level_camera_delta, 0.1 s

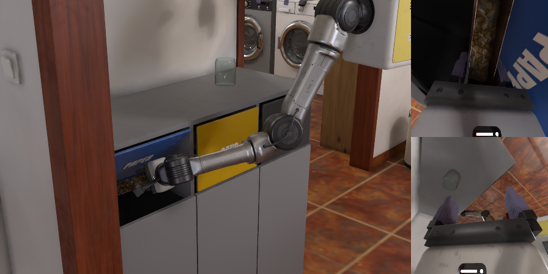R 249 245 2110, -7 99 -8, 100 8 4, 94. L -193 715 1552, -64 43 64, -30 -90 30, 45. Base. Camera 1444, 0 35 94, 100 1 0

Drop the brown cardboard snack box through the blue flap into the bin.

R500500500 L499499500500500501540 B500500500
